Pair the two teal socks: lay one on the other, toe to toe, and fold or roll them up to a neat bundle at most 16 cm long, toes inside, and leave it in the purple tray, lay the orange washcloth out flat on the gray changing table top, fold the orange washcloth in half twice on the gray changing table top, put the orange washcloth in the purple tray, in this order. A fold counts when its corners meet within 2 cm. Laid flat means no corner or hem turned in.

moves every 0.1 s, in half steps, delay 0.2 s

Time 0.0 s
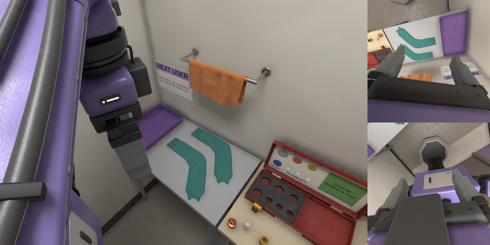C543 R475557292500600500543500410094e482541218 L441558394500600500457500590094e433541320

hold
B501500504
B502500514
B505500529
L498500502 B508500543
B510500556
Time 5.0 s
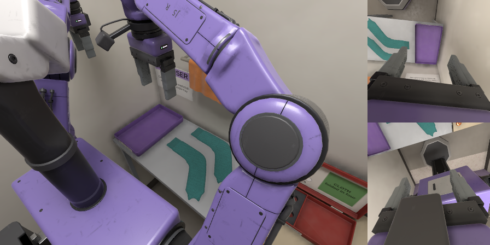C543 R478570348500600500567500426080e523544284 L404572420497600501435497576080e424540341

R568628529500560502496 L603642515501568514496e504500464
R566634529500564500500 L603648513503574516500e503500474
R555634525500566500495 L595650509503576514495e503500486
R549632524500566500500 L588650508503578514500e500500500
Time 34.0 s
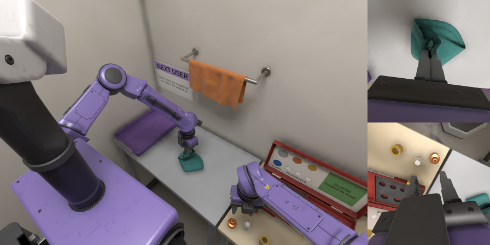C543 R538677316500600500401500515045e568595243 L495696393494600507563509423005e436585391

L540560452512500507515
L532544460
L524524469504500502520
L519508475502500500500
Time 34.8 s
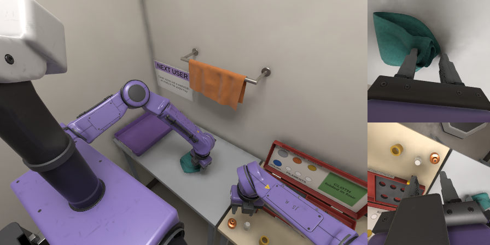C543 R538677316500600500401500515045e568595243 L504705382489599513562517423046e450593381

L490430508489456489513
L485452517492434490500
L483470521494422492510
L483486523496416494500
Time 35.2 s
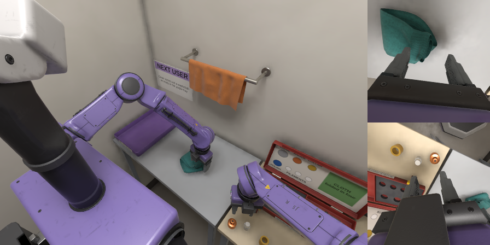C543 R538677316500600500401500515045e568595243 L504695382494599508572510431074e444584384

L481492523498414494507e484480503
L481494523498414496500
L479496523498414496503
L479496523500416496500
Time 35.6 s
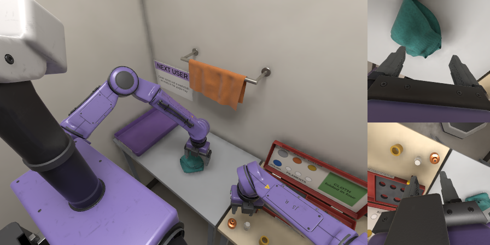C543 R538677316500600500401500515045e568595243 L501693385495600503595505470091e442581384

L479496523500416496500
L481496523502414496500
L481496523502414496500
L481496523502414496500
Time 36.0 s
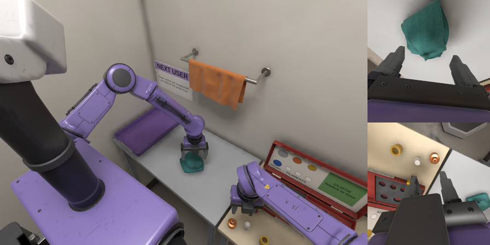C543 R538677316500600500401500515045e568595243 L498692389497600500598503521094e441577383

L481496523502418496500
L487496517500440496500
L492498508500466498500
hold
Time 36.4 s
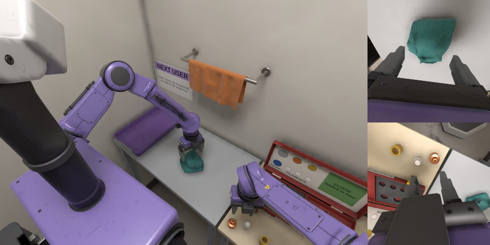C543 R538677316500600500401500515045e568595243 L495691392499600500582500558094e441573381

hold
hold
hold
L506544496
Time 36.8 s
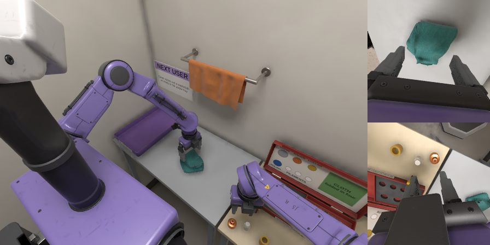C543 R538677316500600500401500515045e568595243 L495691393500600500576500565094e441573380

L512586491
L513616487
L513612489500502500497
L508580492
L504546496502500498484
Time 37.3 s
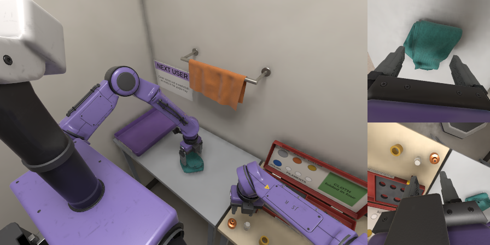C543 R538677316500600500401500515045e568595243 L497705392499600500576501565091e447583381

hold
L500504498500500498490
L500502500500500500490
L500502502500500500490
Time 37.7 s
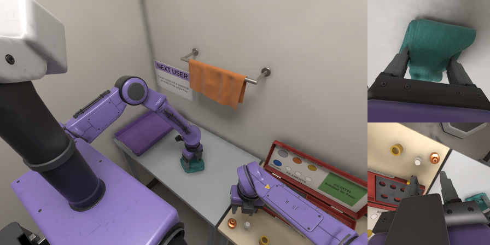C543 R538677316500600500401500515045e568595243 L497710391500600500576500565065e449587381

L500500502500500500490
L500498500500500500490
L500498500500500500490
L500494500500500500490
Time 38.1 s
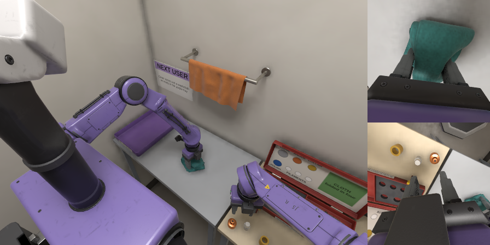C543 R538677316500600500401500515045e568595243 L497710391500600500576500565046e449587381

L500480500500500500490
L500464500500500500490
L500464500500500500490
L500476500500500500497
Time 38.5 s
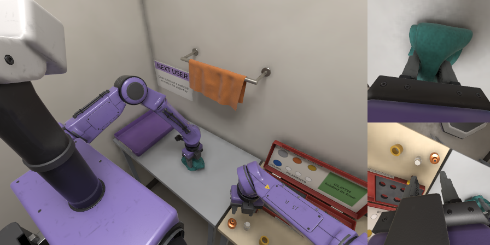C543 R538677316500600500401500515045e568595243 L497709391500600500576500565027e448585381

hold
hold
hold
hold
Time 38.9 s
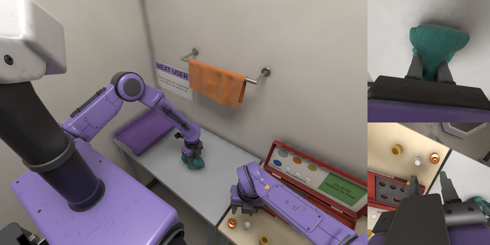C543 R538677316500600500401500515045e568595243 L497705391500600500576500565025e447583381

hold
hold
hold
L485466525502494496500
L471438554504486492500
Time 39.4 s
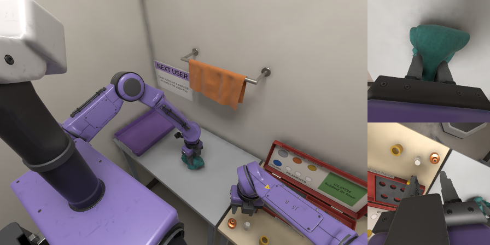C543 R538677316500600500401500515045e568595243 L497705391500600500576500565025e447583381

L451424593507476488500
L434436618507470486500
L423460638509464484500
L416478650509460482500
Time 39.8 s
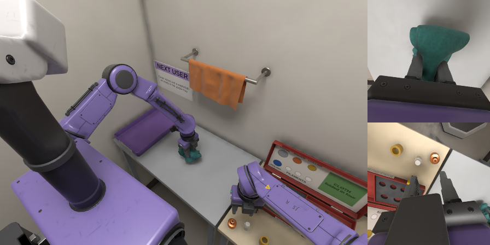C543 R538677316500600500401500515045e568595243 L490695405506600504567493574025e439575384

L414490657509460480500
L412494659511458479500
L410496661511458479500
L410498659511458479500
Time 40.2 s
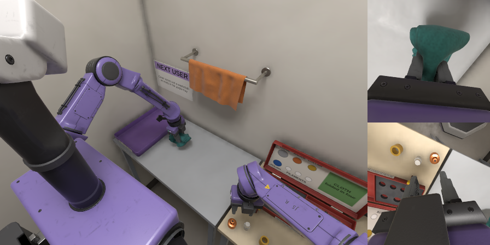C543 R538677316500600500401500515045e568595243 L478693426514599509551485584025e425574391

L410498661511458479500
L412500657511460479500
L416510650511462481500
L423524638509464482500
